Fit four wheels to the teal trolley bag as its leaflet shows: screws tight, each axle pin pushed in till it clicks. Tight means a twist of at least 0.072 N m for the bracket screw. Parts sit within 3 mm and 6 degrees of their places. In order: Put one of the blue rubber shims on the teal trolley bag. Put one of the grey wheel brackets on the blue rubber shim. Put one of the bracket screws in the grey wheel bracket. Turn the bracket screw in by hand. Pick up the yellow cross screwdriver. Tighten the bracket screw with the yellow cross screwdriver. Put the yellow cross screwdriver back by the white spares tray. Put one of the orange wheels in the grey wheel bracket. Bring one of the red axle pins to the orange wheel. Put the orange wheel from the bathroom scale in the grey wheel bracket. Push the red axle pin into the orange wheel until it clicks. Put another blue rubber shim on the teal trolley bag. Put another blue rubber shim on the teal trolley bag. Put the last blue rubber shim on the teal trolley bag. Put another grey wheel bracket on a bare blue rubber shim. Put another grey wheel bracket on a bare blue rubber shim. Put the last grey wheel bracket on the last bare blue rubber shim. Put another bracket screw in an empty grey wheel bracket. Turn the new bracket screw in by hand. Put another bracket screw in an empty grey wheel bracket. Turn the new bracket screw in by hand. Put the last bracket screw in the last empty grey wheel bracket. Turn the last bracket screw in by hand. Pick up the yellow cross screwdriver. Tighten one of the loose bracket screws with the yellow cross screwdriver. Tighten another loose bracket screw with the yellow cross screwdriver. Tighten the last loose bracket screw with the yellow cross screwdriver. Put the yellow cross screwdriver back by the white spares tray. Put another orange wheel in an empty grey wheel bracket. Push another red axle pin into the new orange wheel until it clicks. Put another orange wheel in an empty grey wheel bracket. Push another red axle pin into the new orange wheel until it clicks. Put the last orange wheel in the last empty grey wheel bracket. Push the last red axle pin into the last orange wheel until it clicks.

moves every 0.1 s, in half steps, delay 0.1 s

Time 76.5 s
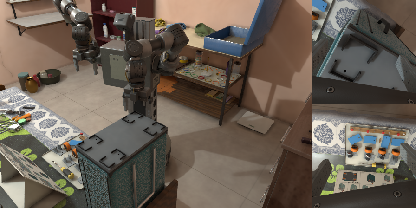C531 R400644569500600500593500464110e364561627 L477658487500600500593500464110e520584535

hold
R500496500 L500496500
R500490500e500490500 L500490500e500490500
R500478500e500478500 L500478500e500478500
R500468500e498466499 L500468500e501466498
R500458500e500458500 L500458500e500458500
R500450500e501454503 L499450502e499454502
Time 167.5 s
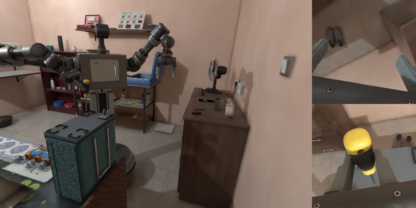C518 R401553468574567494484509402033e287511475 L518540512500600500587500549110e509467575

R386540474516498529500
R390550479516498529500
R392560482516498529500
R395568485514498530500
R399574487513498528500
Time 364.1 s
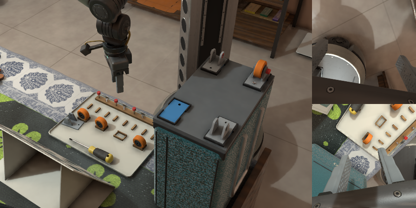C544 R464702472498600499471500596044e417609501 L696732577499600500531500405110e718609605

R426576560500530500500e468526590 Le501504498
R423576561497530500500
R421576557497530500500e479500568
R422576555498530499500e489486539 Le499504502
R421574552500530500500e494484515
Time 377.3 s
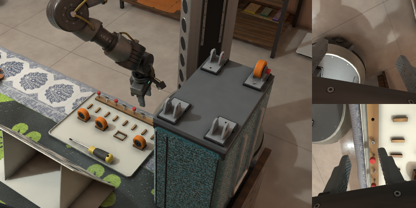C544 R487753509505599514465515408044e436644482 L696732577499600500531500405110e719609605

R490554503477482505500
R496542499481486506500
R497528498488490504500
hold
hold
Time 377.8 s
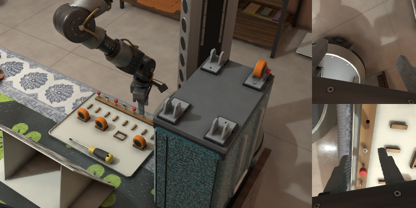C544 R486763509500600500475500403044e438652486 L696732577499600500531500405110e719609605

hold
R500500500500500500474
hold
hold
hold
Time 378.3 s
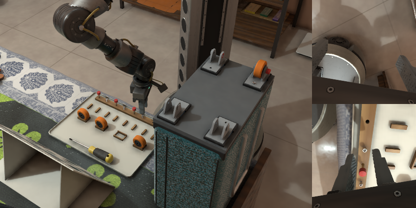C544 R486763509500600500475500403018e438652486 L696732577499600500531500405110e719609605

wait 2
R498508499
R494524501e501514513
R493536503e502522518
R493540503
R498534499
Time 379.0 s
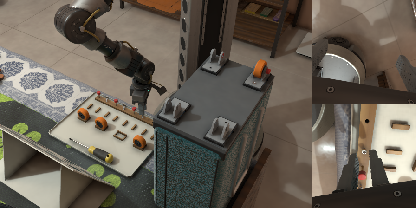C544 R485769510500600500475500403018e439655488 L696732577499600500531500405110e719609604

R500524500
R500512500
hold
R500502500
hold
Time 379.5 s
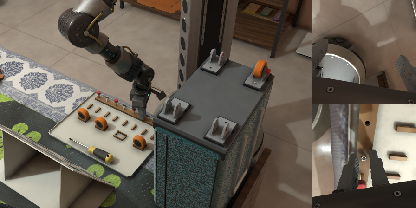C544 R485772510500600500475500403018e440657488 L696732577499600500531500405110e719609604

hold
R500500500498500499482
hold
hold
hold
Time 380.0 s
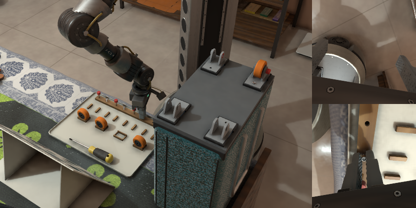C544 R485772510501600500475500403008e440657489 L696732577499600500531500405110e719609604

R500496500
R500476500
R500454500502498501500
R501434498513496499500
R503424492522492496500
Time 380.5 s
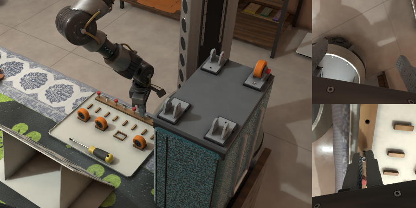C544 R485766510500600501476501403008e437652487 L696732577499600500531500405110e719609604

R503412482530488496500
R503400475534484497500
R503394468534484497500e501428457
R505394462531484495500e501426461
R508396457526484494500
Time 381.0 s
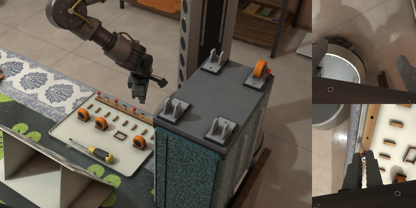C544 R486740503503596527490528404008e435635479 L696732577499600500531500405110e719609604

R512396452523484495500
R516398450519486494500
R520400448516486494500
R523402447512484494500
R524404446507484493500e516444474
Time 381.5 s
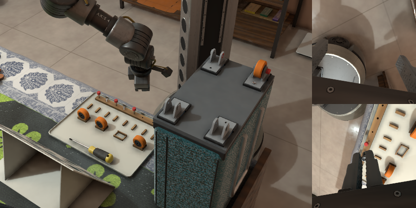C544 R490714491504591542504541409008e436621473 L696732577499600500531500405110e719609605

R529404445505486493500e523436467
R533406443502486494500e531424466
R540406443496484495500e534424465
R545408444492484494500e541420470
R550416447489486495500e538424473
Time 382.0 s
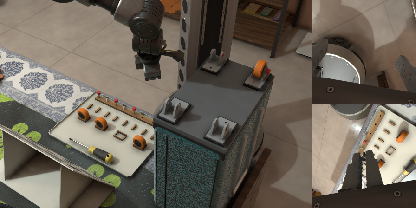C544 R498691477503591541518540410008e443603466 L696732577499600500531500405110e719609605

R558416446485486494500e547424475
R567422450481484496500e558422473
R574430454477484498500e567422474
R584438461474484499500
R595448467471486499500
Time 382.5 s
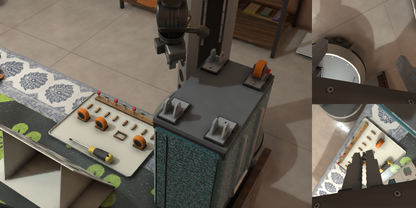C544 R516672464502597524531523408008e458583459 L696732577499600500531500405110e719609604

R597464478470486501500
R592482487470486501500
R576498497473488500500
R552508503478492499500
R528508502488496499500e540490492
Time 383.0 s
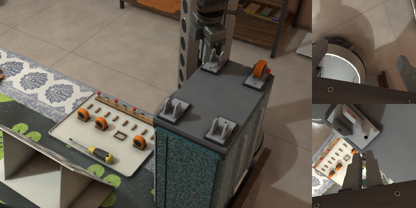C544 R536668462499600501541501409008e480576453 L697732577499600500531500405110e719609605

Re516492499
hold
hold
hold
R502506501
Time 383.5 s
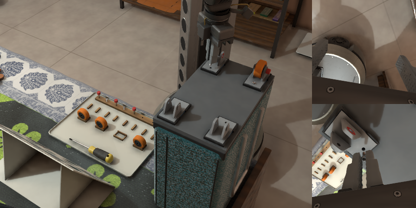C544 R537668462499600499541500409008e482575452 L696732577499600500531500405110e719609605

R505514503
R505518503
R503518500
R500518500498500499500
R500518500
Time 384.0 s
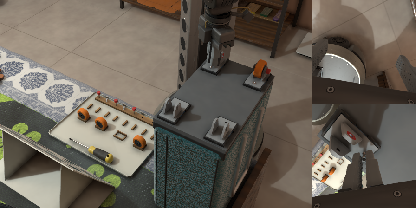C544 R538672462500600499541499409008e484578451 L696732577499600500531500405110e719609605

R499512502
R500506500
hold
hold
hold
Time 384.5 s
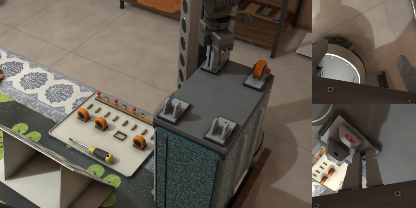C544 R538674462500600499541499409008e484580450 L696732577499600500531500405110e719609605

R498502499
hold
R500502500
R500502500500508500500
R500502500500544500500
R501500498500586500500
